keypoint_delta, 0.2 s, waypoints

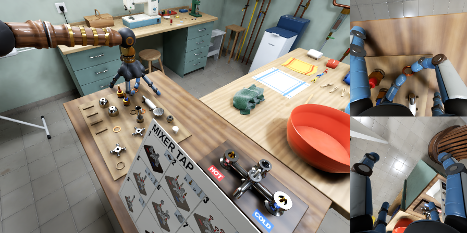R 298 246 -368, 0 100 0, -41 0 91, 195, tips 0 -110 179, 109 0 179, 0 109 179, -109 0 179. L -201 561 739, 0 100 0, 19 0 98, 26, tips 0 22 162, 135 0 166, 0 -23 162, -135 0 167. Base. Camera 569, 3 71 70, 100 -4 0

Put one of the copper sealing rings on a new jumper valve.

R500500500500500500500500500 L500501500498500485503500514t500498499i492500505m500504498r502500502 B500500500
